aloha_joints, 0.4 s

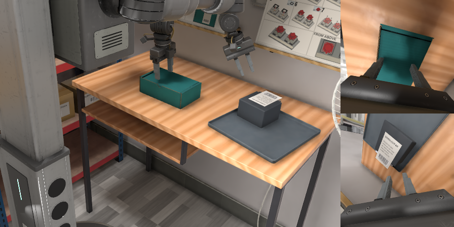R joints 82 5 -105 42 -79 -20 90, 685 -251 958, 20 -40 -89, -59 68 -44, 30. L joints 85 2 -119 79 -58 -3 79, 541 47 899, 8 -3 -100, 100 2 8, 72. Torso joints 860. Base. Camera -614 -888 1584, 68 52 -51, 63 -77 5
[1.490, 0.036, -2.084, 1.374, -1.004, -0.061, 1.379, 0.66, 1.429, 0.091, -1.825, 0.727, -1.383, -0.355, 1.566, 0.27, 0.860, 0.000, 0.000, 0.000]

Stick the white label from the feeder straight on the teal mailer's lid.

[1.573, 0.375, -2.022, 1.621, -0.856, 0.001, 1.266, 0.84, 1.406, 0.067, -1.810, 0.671, -1.408, -0.455, 1.808, 0.27, 0.860, 0.000, 0.000, 0.000]
